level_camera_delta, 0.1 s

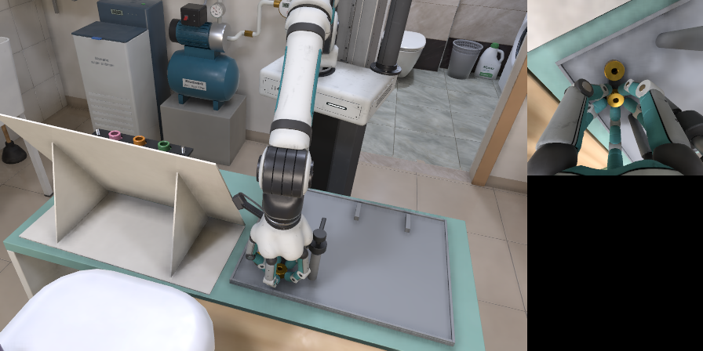R 60 609 531, 4 99 13, 100 -3 -8, 27, tips 0 -21 147, 20 -7 147, 13 18 146, -12 18 147, -20 -7 146. Base. Camera 634, 3 60 80, 100 -5 0

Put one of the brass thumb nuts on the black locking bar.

R500500500500500500497t500501500i499500500m499500500r500499500l501500500
